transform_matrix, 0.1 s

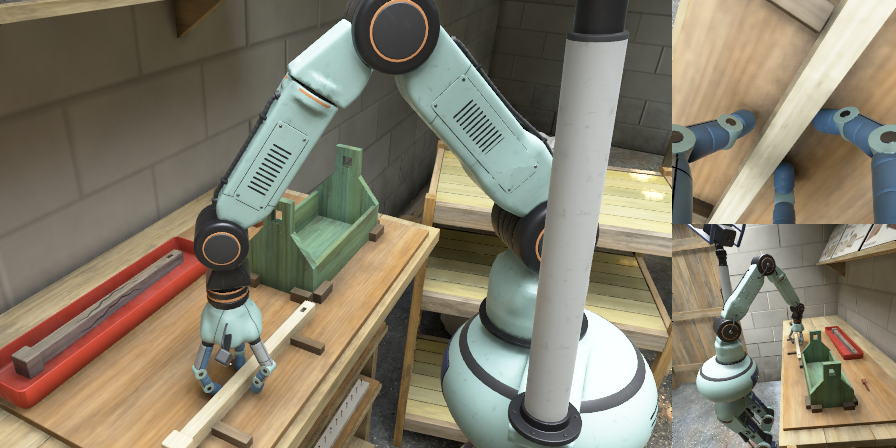R 349 275 35, -6 2 -100, 100 0 -6, 51, tips 0 -33 146, 30 17 147, -29 17 147. Base. Camera -56 798 676, 37 -79 -48, -89 -45 4
matrix: -0.002 0.998 -0.063 0.349 1.000 0.003 0.015 0.275 0.015 -0.063 -0.998 0.035; gripper: 0.051; thumb: 0.000 -0.033 0.146; index: 0.030 0.017 0.147; middle: -0.029 0.017 0.147
base: 0.000 0.000 0.000

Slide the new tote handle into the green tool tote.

gripper: 0.029; thumb: 0.000 -0.021 0.146; index: 0.019 0.011 0.147; middle: -0.019 0.011 0.147
